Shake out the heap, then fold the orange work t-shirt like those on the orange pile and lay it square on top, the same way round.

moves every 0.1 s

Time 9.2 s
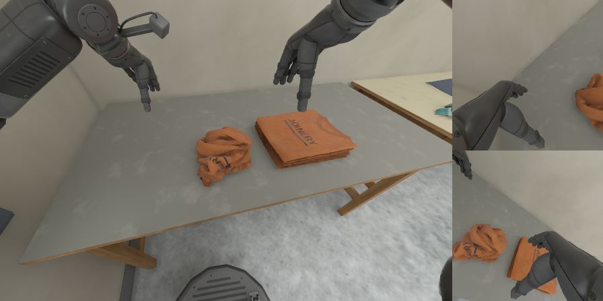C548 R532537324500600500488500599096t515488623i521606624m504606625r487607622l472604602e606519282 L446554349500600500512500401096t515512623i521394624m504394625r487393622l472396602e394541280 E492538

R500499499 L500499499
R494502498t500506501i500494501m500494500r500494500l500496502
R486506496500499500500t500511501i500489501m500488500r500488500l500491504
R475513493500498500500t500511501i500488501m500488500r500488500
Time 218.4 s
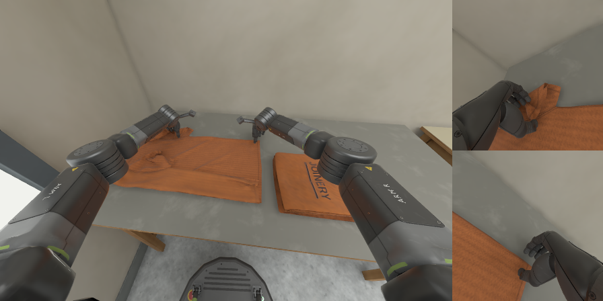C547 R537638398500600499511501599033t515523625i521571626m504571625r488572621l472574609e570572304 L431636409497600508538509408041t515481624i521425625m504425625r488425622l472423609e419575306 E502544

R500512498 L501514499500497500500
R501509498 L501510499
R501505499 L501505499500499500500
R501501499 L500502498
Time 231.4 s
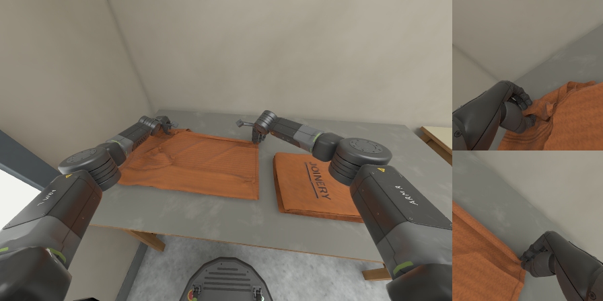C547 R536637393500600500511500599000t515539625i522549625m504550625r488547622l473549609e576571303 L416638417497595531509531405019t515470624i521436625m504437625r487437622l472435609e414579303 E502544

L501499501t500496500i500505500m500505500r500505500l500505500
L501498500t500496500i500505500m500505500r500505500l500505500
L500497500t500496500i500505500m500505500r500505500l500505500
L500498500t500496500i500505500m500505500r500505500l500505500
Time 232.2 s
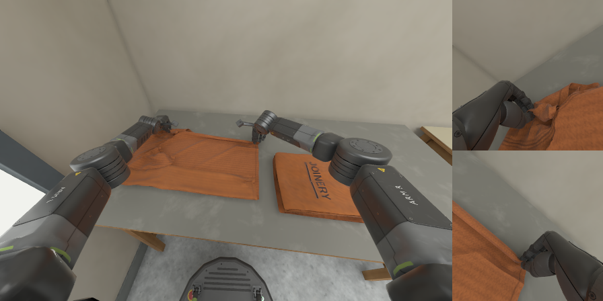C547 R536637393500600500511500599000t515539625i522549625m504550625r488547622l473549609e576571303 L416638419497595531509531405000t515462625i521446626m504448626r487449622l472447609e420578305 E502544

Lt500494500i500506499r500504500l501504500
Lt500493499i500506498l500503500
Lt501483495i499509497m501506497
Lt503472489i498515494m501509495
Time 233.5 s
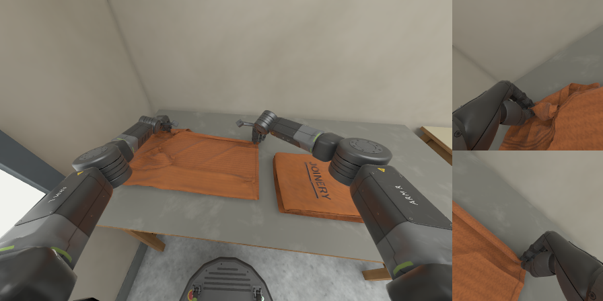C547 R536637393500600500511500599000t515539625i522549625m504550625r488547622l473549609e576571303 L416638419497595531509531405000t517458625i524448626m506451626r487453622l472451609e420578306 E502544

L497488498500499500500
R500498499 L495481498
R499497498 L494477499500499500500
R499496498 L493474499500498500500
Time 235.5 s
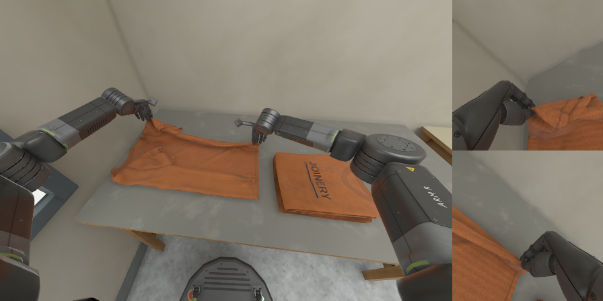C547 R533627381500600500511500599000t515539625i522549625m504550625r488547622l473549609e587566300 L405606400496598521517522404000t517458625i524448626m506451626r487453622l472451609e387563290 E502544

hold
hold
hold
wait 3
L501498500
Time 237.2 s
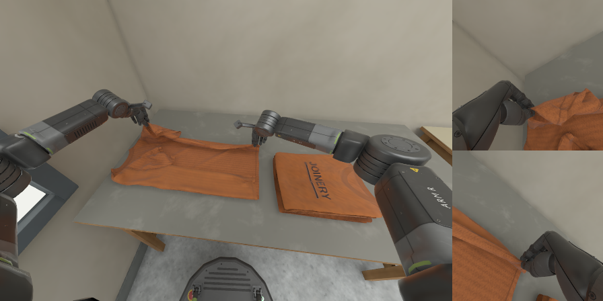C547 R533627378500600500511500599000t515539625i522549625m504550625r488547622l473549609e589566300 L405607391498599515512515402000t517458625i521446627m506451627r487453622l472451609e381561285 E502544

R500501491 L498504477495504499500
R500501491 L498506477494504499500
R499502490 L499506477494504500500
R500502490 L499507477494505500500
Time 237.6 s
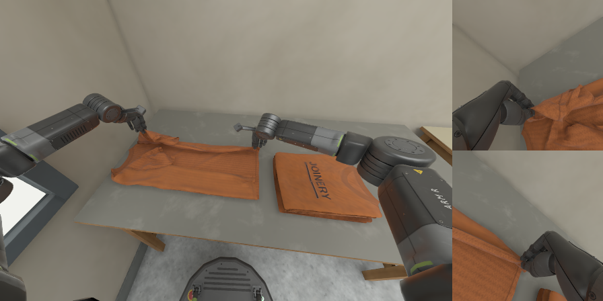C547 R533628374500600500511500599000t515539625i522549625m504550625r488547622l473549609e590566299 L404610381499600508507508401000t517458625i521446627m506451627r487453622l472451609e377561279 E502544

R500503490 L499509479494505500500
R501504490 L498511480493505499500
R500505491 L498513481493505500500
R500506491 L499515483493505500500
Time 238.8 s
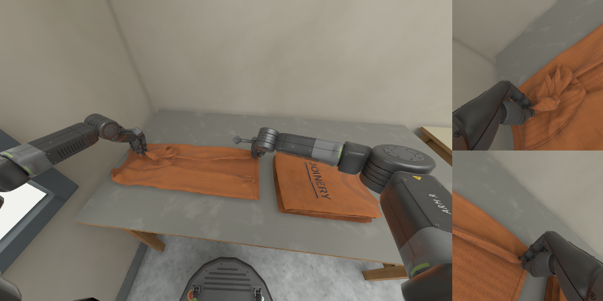C547 R532636367500600500511500599000t515539625i522549625m504550625r488547622l473549609e593570297 L402629366499599486492486401000t517458625i521446627m506451627r487453622l472451609e374564275 E502544

R501499499
hold
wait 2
R501500499 L500501499
R501501498 L500504499
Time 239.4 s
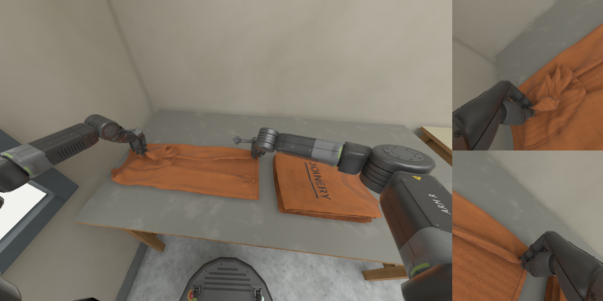C547 R532636367500600500511500599000t515539625i522549625m504550625r488547622l473549609e593570297 L402630366499599487493487401000t517458625i521446627m506451627r487453622l472451609e374564275 E502544

R501502498 L501508498
R501502498 L501510498
R501502498 L501511497
R501503497 L501511497
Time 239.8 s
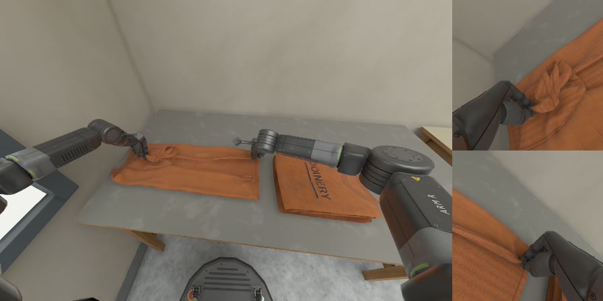C547 R532638367500600500511500599000t515539625i522549625m504550625r488547622l473549609e593571297 L402634365500599486493486401000t517458625i521446627m506451627r487453622l472451609e375566275 E502544

R501502497 L501509498
R501501498 L501506499
L501503499
R501500499
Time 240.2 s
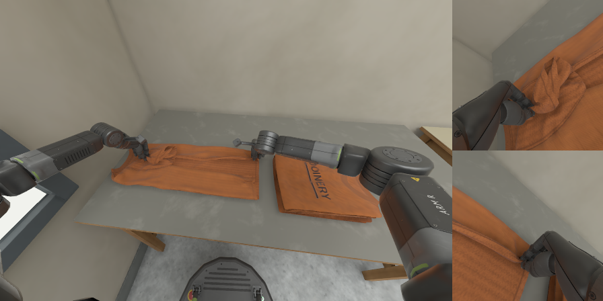C547 R532638366500600500511500599000t515539625i522549625m504550625r488547622l473549609e593571296 L402637365499599487493487401000t517458625i521446627m506451627r487453622l472451609e375567275 E502544

hold
hold
hold
hold
hold
R502499499
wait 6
R501498499t503528488i497487494m500496497r499503500l499503500 L501497498t501475488i498518493m498508495r500497500l499497500
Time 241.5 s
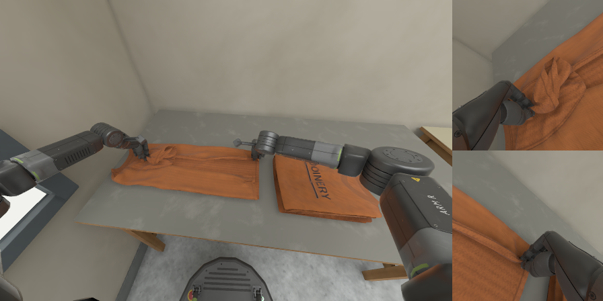C547 R532639366500600500511500599000t515539625i522549625m504550625r488547622l473549609e593572296 L402637365499599487493487401000t517458625i521446627m506451627r487453622l472451609e375567275 E502544

R501496498t502508496i499502500m500508500r499514502l498509501 L501496498t499495496i500500499m498494499r500490501l498489501
Rt501487500i500517501m500519501r499526502l498522501 L501496498t498516500i501487500m498484500r499479502l499477501
R500496497t502479500i503519500m501516500r500525501l500523500 L501496498t499522500i503483499m500480500r500480500l501478500
R500496497t502476500i501519499m500512499r501514498l501516499 L501496497t499524500i502481498m500484499
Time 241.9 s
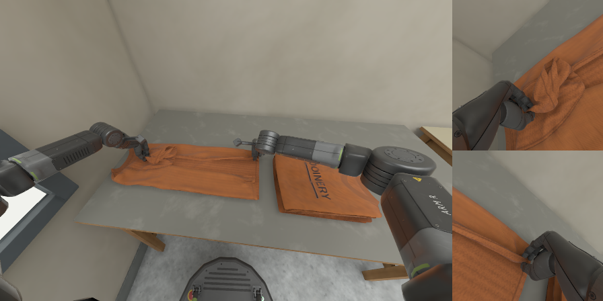C547 R532638366500600500512500599017t515532624i521562626m504565626r487569624l471567611e593571296 L402636365499599487492487401016t515468624i520438627m504438626r487435623l471432610e375567275 E502544

R500496497t500487500m500508500 L500495498t500513500m500488499r501493498l502493499
R501496498t500497499m500506500l501503499 L500496498t500504500i500496500r500495499l500496499
R501496498t500501500 L500496498m500496500r500496500
R501496498 L501496497l500499500
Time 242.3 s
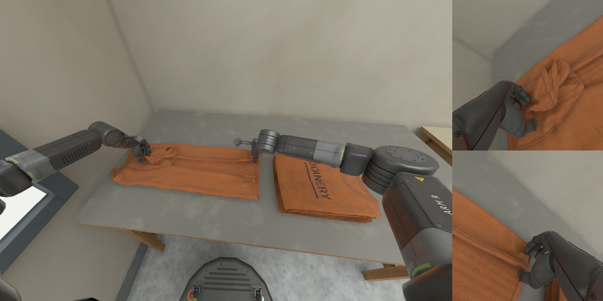C547 R532636365500600500512500599039t515520624i521573625m504573625r487573621l473575609e594570296 L402635364499599487492487401040t515481624i521426626m504426625r487427621l472424609e374566274 E502544

R500497497l500501500 L501495498t500499500
R500497497 L501495498
R500496498 L501496498
R501496498 L501496498
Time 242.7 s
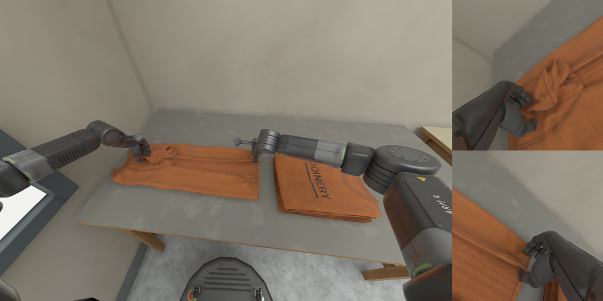C547 R532635365500600500512500599039t515520624i521574625m504574625r487573621l473576609e594570296 L402634364499599487492487401038t515480624i521427626m504426625r487426622l472424609e374566274 E502544

R501496498 L501496498
R501496498 L501495498
R501496498 L501496498
hold
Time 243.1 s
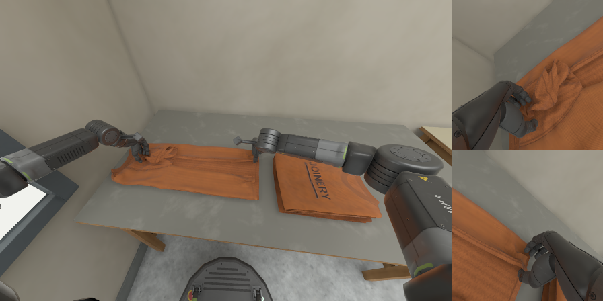C547 R532634364500600500511500599039t515520624i521574625m504574625r487573621l473576609e595569296 L402633363499599487492487401038t515480624i521427626m504426625r487426622l472424609e373565273 E502544

hold
L501498499
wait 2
R500494498 L500493497
R500488496 L500486495
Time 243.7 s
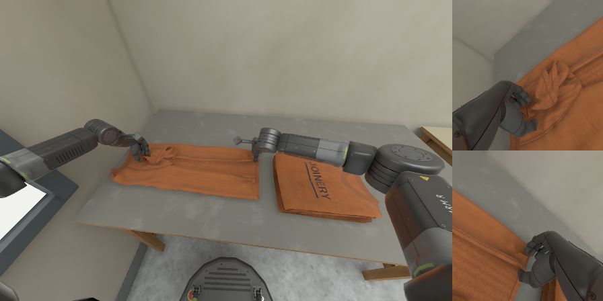C547 R532633364500600500511500599039t515520624i521574625m504574625r487573621l473576609e595569296 L402631363499599486492486401038t515480624i521427626m504426625r487426622l472424609e373565273 E502544

R500480494 L500478494
R501475493 L500473493
R501473493 L500471492
R500474494 L500471492
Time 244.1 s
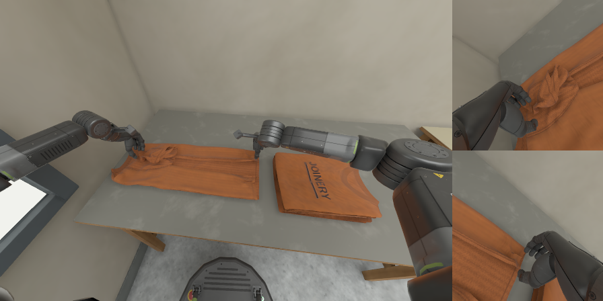C547 R532623361500600500511500599039t515520624i521574625m504574625r487573621l473576609e597565296 L401621360499599487493487401038t515480624i521427626m504426625r487426622l473424609e371562270 E502544

R500479494 L500476493
R500483496 L501482495
R501491497 L501490496
hold
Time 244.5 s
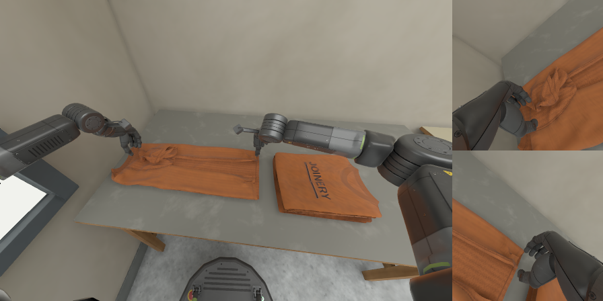C547 R532618360500600500511500599039t515520624i521574625m504574625r487573621l473576609e598562296 L401615359499599487493487401038t515480624i521427626m504426625r487426622l473424609e370560268 E502544

R501499499
hold
hold
L505500502500497501500t500498500i500503499r500502500l500502500
L510502506500493502500t500493499i500506499m500501500
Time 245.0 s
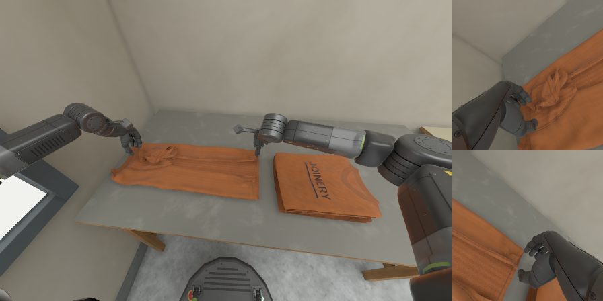C547 R532618360500600500511500599039t515520624i521574625m504574625r487573621l473576609e598562296 L402616359499599486495486401037t515479624i521428625m504426625r487427622l472425609e370560269 E502544

L517504510501489503500t500498500i500502500m500500501e509499517
L521505513502486504500t500493499i500503500m500502500
L523505514502484504500t500502500i500498500
L523506514502483504500
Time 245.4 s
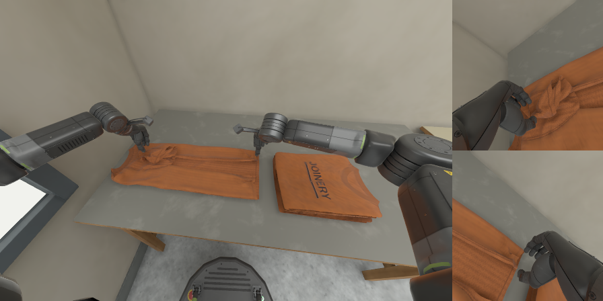C547 R532618360500600500511500599039t515520624i521574625m504574625r487573621l473576609e598562295 L410618365497599488516489402031t515475624i521431625m504428625r487428622l472426609e375560277 E502544

L522506514502483504500
L523506514502483504500
L523506514502483504500
L523506514502483504500
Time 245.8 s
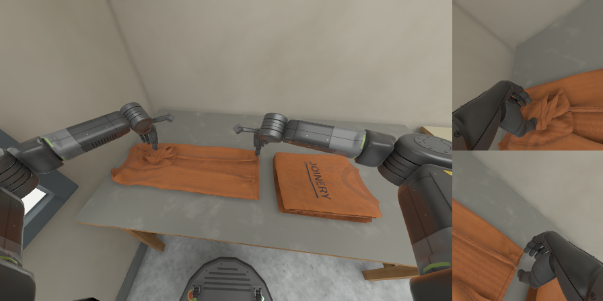C547 R532618360500600500511500599039t515520624i521574625m504574625r487573621l473576609e598561295 L419621371494599489540492408034t515477624i521429625m504428625r487428622l472426609e384563287 E502544

L523506514502484504500
L523506514502484504500
L522506514502484504500
L521506514502484503500
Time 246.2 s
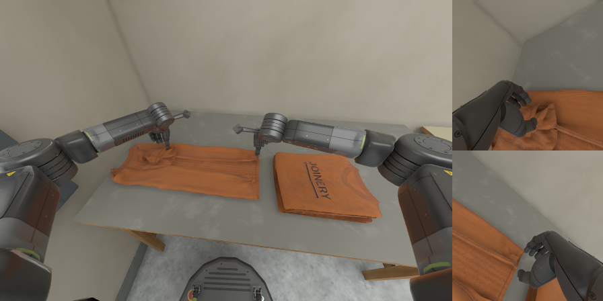C547 R531618360500600500511500599039t515520624i521574625m504574625r487573621l473576609e597561295 L428624377492599490560497420034t515477624i521429625m504428625r487428622l472426609e396566298 E502544

L518505511501487503500
L514503508501490502500
L507501503501495502500
L502500500501498501500
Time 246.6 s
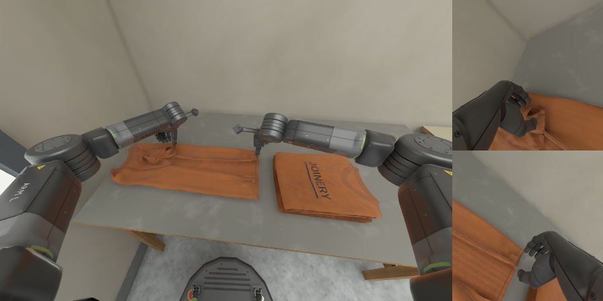C547 R531618360500600500511500599039t515520624i521574625m504574625r487573621l473576609e597561295 L432626380490599490569500428034t515477624i521429625m504428625r487428622l472426609e406567303 E502544

hold
hold
hold
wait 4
L500501499t500507500i500493500m500494500r500493500l500494500
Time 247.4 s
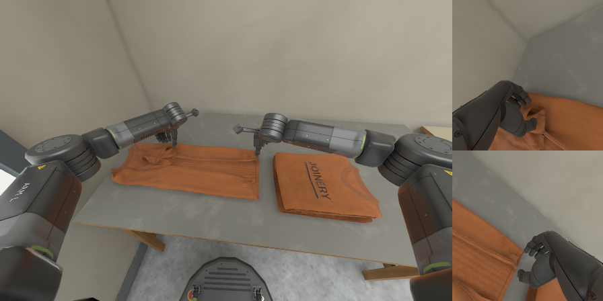C547 R531618360500600500511500599039t515520624i521574625m504574625r487573621l473576609e597561295 L432626380490599491569500428034t515478624i521429625m504428625r487428622l472426609e406568303 E502544

L500505499t500509500i500491500m500491500r500491500l500492500
L500509500l500492500e503501501
L500510500i500496500m500496500
L499510500
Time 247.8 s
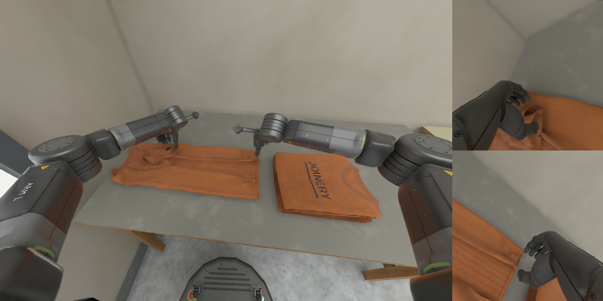C547 R531618360500600500511500599039t515520624i521574625m504574625r487573621l473576609e597561295 L432630380490599490569500428051t515486624i521420625m504420625r487420622l472417610e407568303 E502544

L499512499
L500512499
L500512500
L500510500
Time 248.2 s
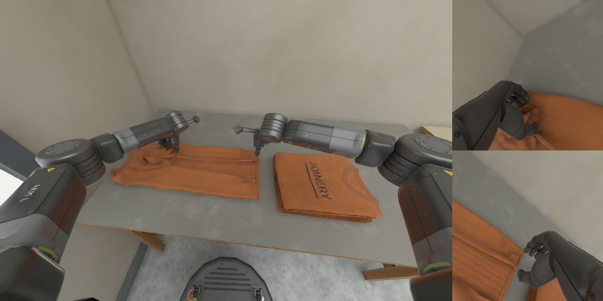C547 R531618360500600500511500599039t515520624i521574625m504574625r487573621l473576609e597562295 L432635381490599490569500428052t515486624i521420625m504420625r487419622l472417610e408571303 E502544

L500506500
L500502499
L500500499
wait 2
Lt500495500i500505500m500505500r500505500l500504500
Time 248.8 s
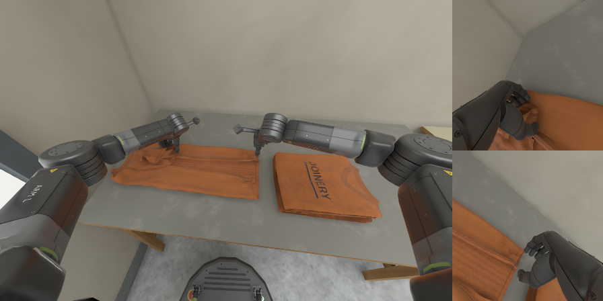C547 R531618360500600500511500599039t515520624i521574625m504574625r487573621l473576609e597561295 L431637381490599491569500428052t515486624i521420625m504420625r487419622l472417610e408572303 E502544

hold
Li500505500m500505500r500505500
Lt500496500i500505500m500505500r500505500l500504500
Li500505500m500505500r500505500l500504500
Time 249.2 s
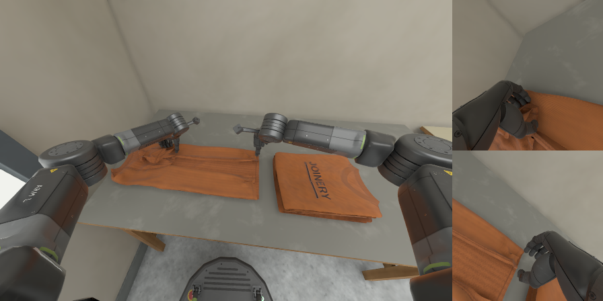C547 R531618360500600500511500599039t515520624i521574625m504574625r487573621l473576609e597561295 L432637381490599491569500428041t515482624i521426625m504425625r487425622l472422610e408572303 E502544

Lt500497500i500505500m500505500r500505500
Lt500497500i500505500m500505500r500505500l500504500
Lt500497500i500504500m500505500r500505500l500504500
Lt500497500i500505500m500505500r500505500l500504500
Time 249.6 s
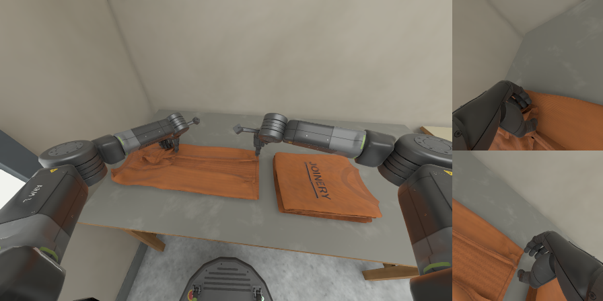C547 R531618360500600500511500599039t515520624i521574625m504574625r487573621l473576609e597561295 L432637381490599491569500428031t515478624i521432625m504432625r487432622l472427610e408572303 E502544

Lt500497500i500505500m500505500r500505500l500505500
Lt499497500i500505500m500505500r500505500l500505500
Lt499497500i500505500m500505500r500505500l500505500
Lt500496500i500505500m500505500r500505500l500506500
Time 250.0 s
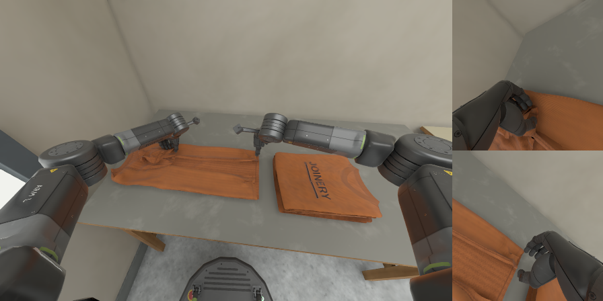C547 R531618360500600500511500599039t515520624i521574625m504574625r487573621l473576609e597561295 L432637381490599491569500428022t515475624i521438625m504438625r487438622l472433610e408572303 E502544

Li500505500m500505500r500506500l500506500
Lt500496500i500505500m500505500r500506500l500506500
Lt500496500i500505500m500505500r500506500l501506500
Lt500496500i500505500m500505500r500506500l501506500
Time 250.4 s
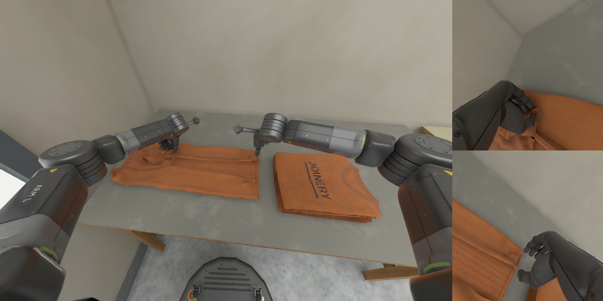C547 R531618360500600500511500599039t515520624i521574625m504574625r487573621l473576609e597561295 L431637381490599491569500428012t515471624i521444626m504444625r487445622l472440610e408572303 E502544

Lt500496500i500505500m500505500r500506500l500506500
Lt500496500i500506500m500505500r500506500l500506500
Lt500496500i500506499m500505500r500505500l500506500
Lt500495501i500505499m500505500l500506500
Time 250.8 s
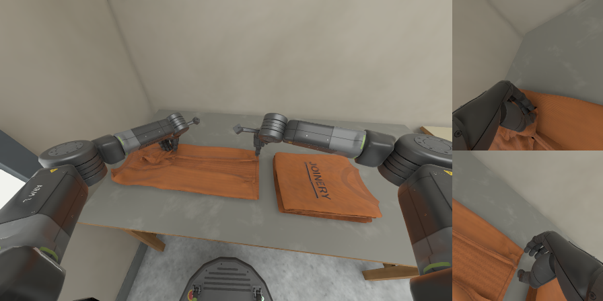C547 R531618360500600500511500599039t515520624i521574625m504574625r487573621l473576609e597561295 L431637381490599491569500428001t515466624i521450625m504450626r487452622l472447610e408572303 E502544

Lt500495500
Lt500494500
Lt500492499
hold
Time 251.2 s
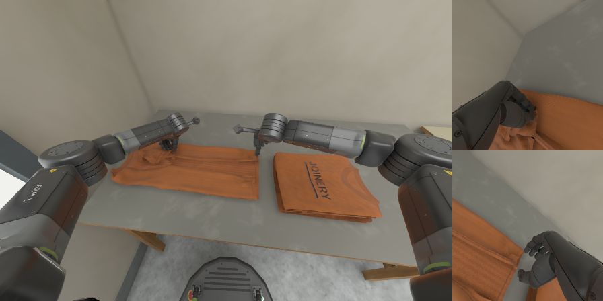C547 R531618360500600500511500599039t515520624i521574625m504574625r487573621l473576609e597561295 L431637381490599491569500428000t515463625i521450626m504452626r487453622l472451610e408572303 E502544

Lt500490497i500505498m500503498
Lt502479492i499512495m501506497
Lt503470486i498518492m501509495
Lt503468484i497520491
Lt503468485
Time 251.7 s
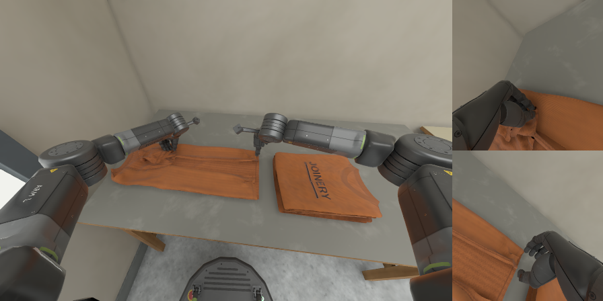C547 R531618360500600500511500599039t515520624i521574625m504574625r487573621l473576609e597561295 L431637381490599491569500428000t516461625i521449626m504455625r487453622l472451610e408572303 E502544

hold
hold
L500495498500501500500
L500491496500503500500
L500485494500504500500
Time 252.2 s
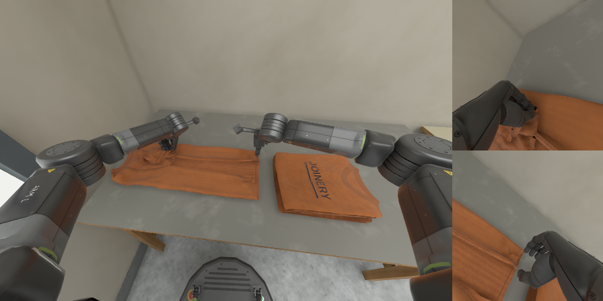C547 R531618360500600500511500599039t515520624i521574625m504574625r487573621l473576609e597561295 L431635380490599491568500426000t516461625i521449626m503455624r487453622l472451610e407571303 E502544

L500483492500506500500
L500482489500507500500
L500484487500508500500
L500486484500507500500
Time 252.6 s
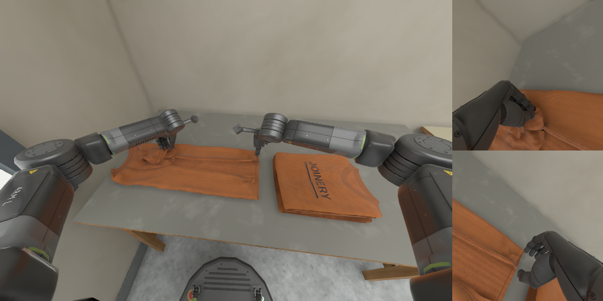C547 R531618360500600500511500599039t515520624i521574625m504574625r487573621l473576609e597561295 L431629377489599492561500420000t516461625i521449626m503456624r487453622l472451610e401568300 E502544

L499489482500507500500
L500493481500508500500e482493489
L499497481500509500500
L500501480500509499500
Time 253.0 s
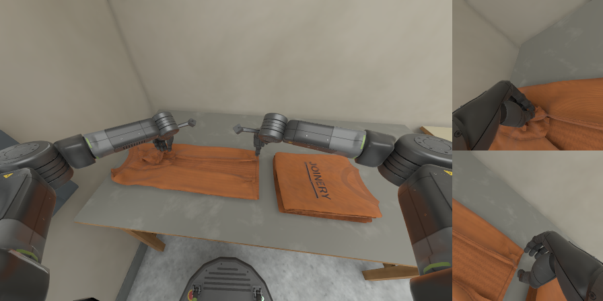C547 R531618360500600500511500599039t515520624i521574625m504574625r487573621l473576609e597562295 L431626370488599494551501414000t516461625i521449626m503456624r487453622l472451610e394566296 E502544

L500504480499509500500
L500507481499509500500
L499509483500508500500
L499511484500508500500
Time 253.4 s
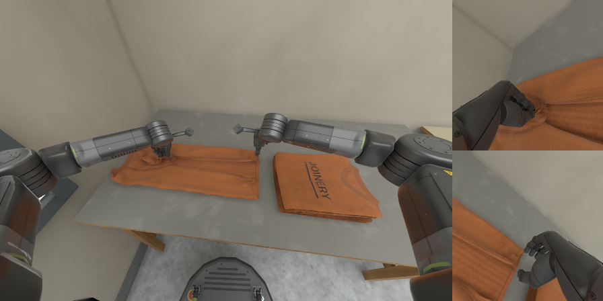C547 R531618360500600500511500599039t515520624i521574625m504574625r487573621l473576609e597562295 L431629362487599495540500408000t516461625i521449626m503456624r487453622l472451610e387567291 E502544

L500512486500507500500
L500511490500506500500
L500509493
R501499499 L500505496500502500500
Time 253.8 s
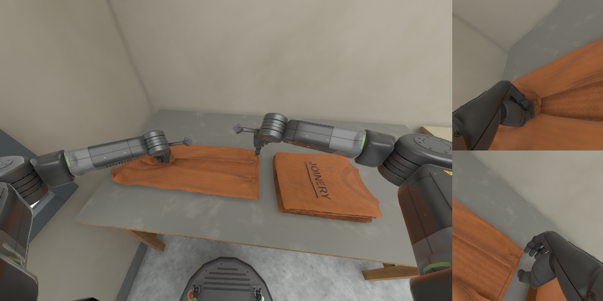C547 R531618360500600500511500599039t515520624i521574625m504574625r487573621l473576609e597562295 L430634358487599496533500406000t516461625i521449626m503456624r487453622l472451610e385569287 E502544

hold
hold
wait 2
L498502498
L495505497
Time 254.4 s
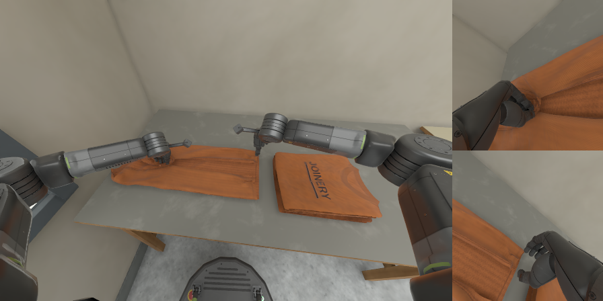C547 R532618360500600500511500599039t515520624i521574625m504574625r487573621l473576609e598562295 L430635358487599496532500405000t516461625i521449626m503456624r487453622l472451610e384569287 E502544

L495504497
hold
hold
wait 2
L500498498t503473488i498516493m501503498r500497500l500497500
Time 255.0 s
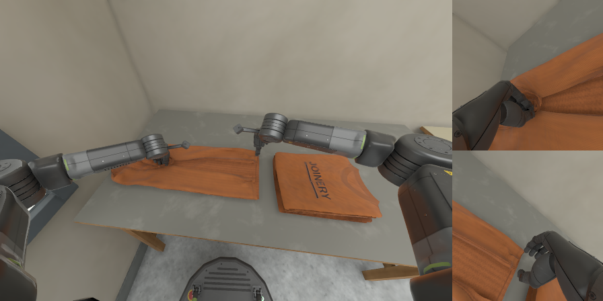C547 R532618360500600500511500599039t515520624i521574625m504574625r487573621l473576609e598562295 L429636357487599496532500405000t516461625i521449626m503456624r487453622l472451610e384569286 E502544

L500497498t501491495i500499500m500490501r499490501l498489501
L500496498t499512499i499484500m500478502r499481501l499477501
L500496497t498521500i498478500m499470503r500479500l500476500
L500496497t499526501i498480499m501478500r501486499l502484499
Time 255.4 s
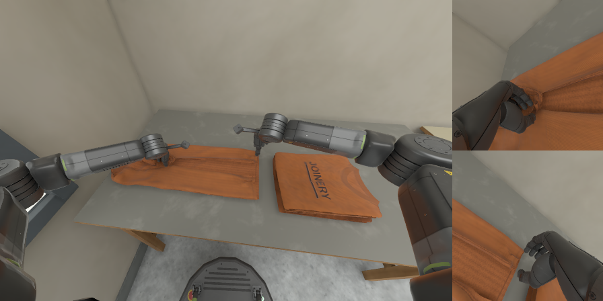C547 R532618360500600500511500599039t515520624i521574625m504574625r487573621l473576609e598562295 L429635357487599496532500405026t515473624i522433626m503431627r487434623l471428611e383569286 E502544

L500496497t500514501m501489499r501492499
L500496498t500504500r501493499l501497499
L500496497i500499500r500495500
L500496497
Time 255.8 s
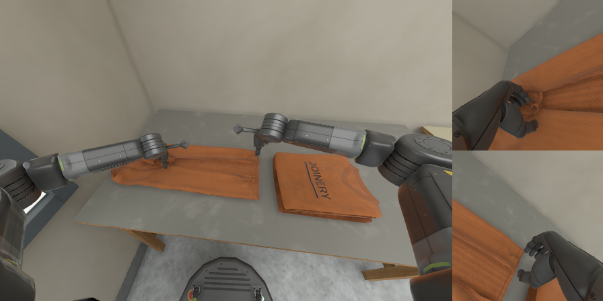C547 R532618360500600500511500599039t515520624i521574625m504574625r487573621l473576609e598562295 L428634356487599496532500405041t515481624i521425626m504425625r488426622l472424609e383569285 E502544

L500496497l500499500
L500496498
L500496498
L500496498
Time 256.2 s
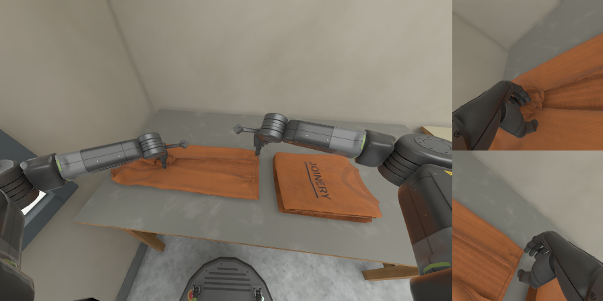C547 R532618360500600500511500599039t515520624i521574625m504574625r487573621l473576609e598562295 L428633355487599496532500405041t515481624i521425626m504425625r487425622l472423609e382568285 E502544

L500496497
L500497498
hold
hold
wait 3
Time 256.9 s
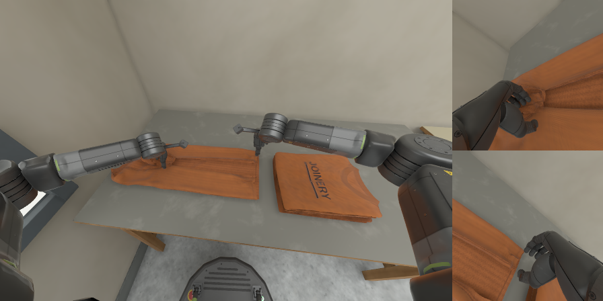C547 R532618360500600500511500599039t515520624i521574625m504574625r487573621l473576609e598562295 L428633355487599496532500405041t515481624i521425626m504425625r487425622l472423609e382568284 E502544

L499492498500501499500e496493497
L496484496501502498500
L491476494502505496500
L485473492501507495500
